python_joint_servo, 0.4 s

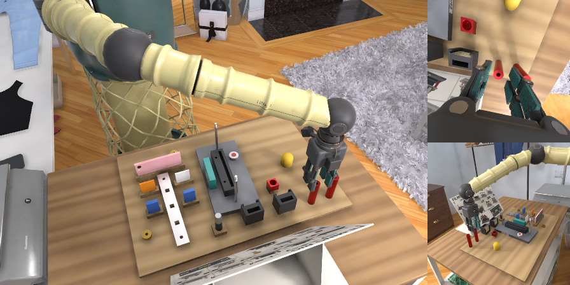R joints 101 -1 61 56 -64 -73 -111, 906 150 124, 0 0 -100, 32 95 0, 38. Torso joints 655. Base. Camera 1249 -379 894, -59 35 -73, 55 83 -4
arm.servo_j([1.757, -0.009, 1.066, 0.985, -1.118, -1.270, -1.935])
arm.gripper.move(0.038)
torso.move(0.655)
base.move(0.000, 0.000, 0.000)

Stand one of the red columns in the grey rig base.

arm.servo_j([1.705, -0.020, 1.042, 0.971, -1.149, -1.222, -1.923])
base.move(0.000, 0.000, -0.001)
